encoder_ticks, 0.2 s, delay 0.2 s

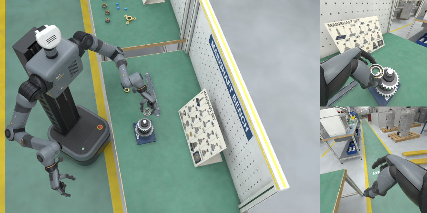R joints -12 41 18 124 19 -74 94, 515 -502 242, 62 25 -74, 29 -95 -8, 48, tips 17 2 124, 28 90 125, 6 44 75, -13 40 66. L joints 19 37 -25 117 25 -71 80, 607 133 201, 16 -55 -82, -92 -38 7, 29, tips 18 -14 124, 26 -75 125, 6 -45 63, -14 -43 57. Torso joints 700. Base. Camera 1062 -663 1922, -21 44 -87, 85 52 6
1915,2510,2254,3461,2270,1210,3119,48,17,2,124,28,90,125,6,44,75,-13,40,66,2267,2469,1760,3383,2333,1243,2954,29,18,-14,124,26,-75,125,6,-45,63,-14,-43,57,700,0,0,2048

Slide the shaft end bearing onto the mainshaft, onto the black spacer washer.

1915,2509,2254,3462,2270,1210,3118,48,17,2,124,27,91,125,6,44,75,-13,41,66,2269,2467,1759,3386,2333,1241,2955,14,21,-35,120,25,-58,121,6,-45,63,-13,-43,57,700,0,0,2048
